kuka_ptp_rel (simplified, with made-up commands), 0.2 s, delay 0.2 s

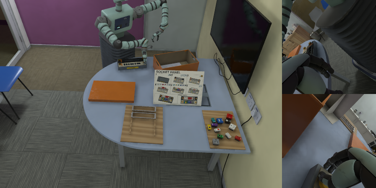R joints 77 15 -76 84 83 -131 167, 507 12 61, 1 0 -100, 78 -62 1, 14, tips 21 35 101, 20 61 105, 5 62 105. L joints 65 103 -81 125 146 -58 -71, 321 299 130, 0 0 -100, 17 99 0, 37, tips 13 -14 104, 20 -64 106, 5 -64 105. Torso joints 218. Base. Camera 2024 -1199 1419, -58 45 -68, 60 80 2

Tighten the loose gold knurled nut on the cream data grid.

R: PTP_REL {A1 -0.05, A2 -0.08, A3 0.07, A4 -0.50, A5 -0.37, A6 0.52, A7 -0.66}
R: GRIP(53.0)
R: SET_thumb({thumb_x -3.0, thumb_y -6.3, thumb_z -0.6})
R: SET_middle({middle_x 0.4, middle_y -1.1, middle_z -0.2})
L: PTP_REL {A1 0.09, A2 -0.41, A3 0.01, A4 -0.43, A5 0.06, A6 -0.24, A7 0.20}
L: GRIP(37.7)
SET_base({forward -0.4, left 0.0, turn_left 0.03})
